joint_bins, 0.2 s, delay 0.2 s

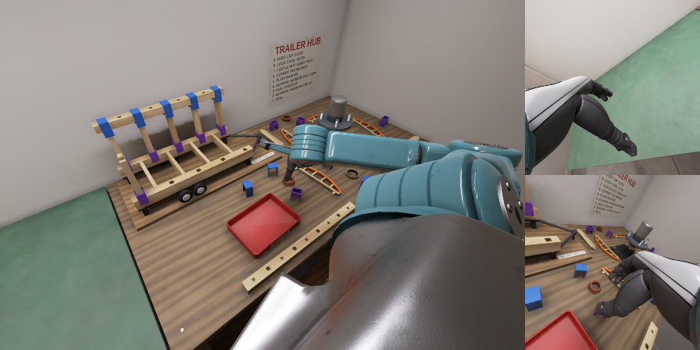R joints -41 62 33 134 23 -92 111, 317 -518 114, 25 -1 -97, 14 -99 5, 52, tips 15 13 124, 21 80 125, 4 80 125. L joints 51 75 -32 117 65 -77 35, 471 378 242, 0 0 -100, -100 0 0, 96, tips 15 12 123, 21 -106 124, 4 -106 125. Torso joints 362. Base. Head -54 44. Camera 98 -67 563, 42 -59 -69, -81 -58 0

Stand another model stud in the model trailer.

125 110 148 107 129 140 106 139 128 128 128 128 128 128 128 128 128 128 128 128 128 128 128 128 255 128 128 128 128 128 128 128 128 128 128 128 128 128 128 128
